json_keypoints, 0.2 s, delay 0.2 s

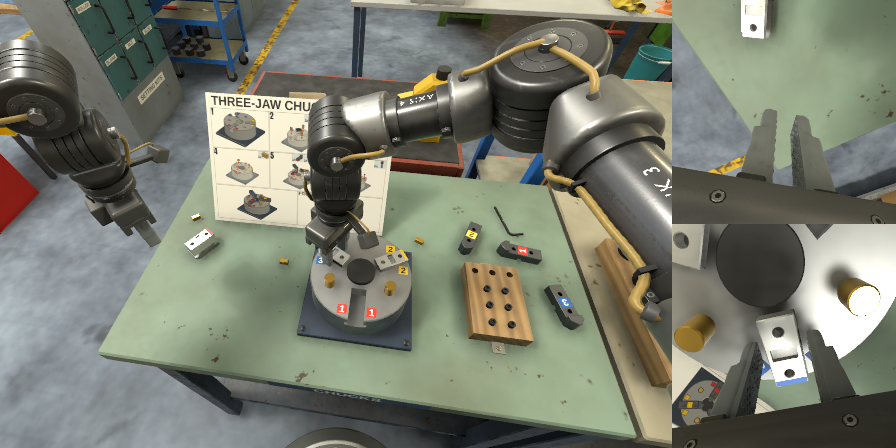R 493 -1 98, 1 1 -100, -78 62 0, 38. L 481 334 172, 0 0 -100, -76 -65 0, 14. Base. Camera 125 0 652, 62 0 -78, -1 -100 0
{"right": {"points": [491.8, -1.4, 218.1, 515.3, -18.7, 98.1, 469.9, 17.4, 98.1]}, "left": {"points": [480.8, 334.7, 291.7, 468.1, 323.2, 171.7, 493.8, 345.1, 171.6]}, "base": [0.0, 0.0, 0.000]}

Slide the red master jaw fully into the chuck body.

{"right": {"points": [491.8, -3.8, 234.6, 515.4, -22.0, 114.8, 469.7, 13.7, 114.4]}, "left": {"points": [485.4, 333.9, 286.9, 462.4, 307.2, 167.0, 508.6, 359.4, 166.8]}, "base": [-0.1, 0.0, 0.000]}
